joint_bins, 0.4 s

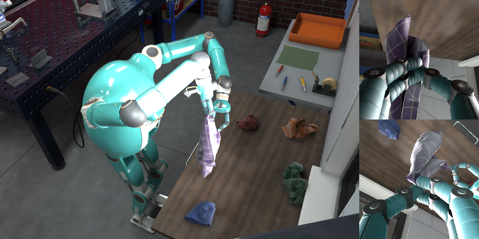R joints 124 48 -76 86 110 -98 -60, 458 -60 1224, 19 0 -98, -58 80 -11, 0, tips 0 -3 142, 12 4 145, -12 2 144. L joints 79 71 -77 112 -65 33 55, 456 73 989, 17 -74 -65, 98 22 1, 0, tips 0 2 142, 12 -4 144, -12 -3 145. Torso joints 486. Base. Camera 769 -917 2078, -33 63 -70, 90 43 -4

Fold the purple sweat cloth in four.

128 135 120 131 134 130 173 0 128 128 128 128 128 128 128 128 128 147 130 128 123 131 159 134 0 128 128 128 128 129 128 128 128 128 127 128 128 128
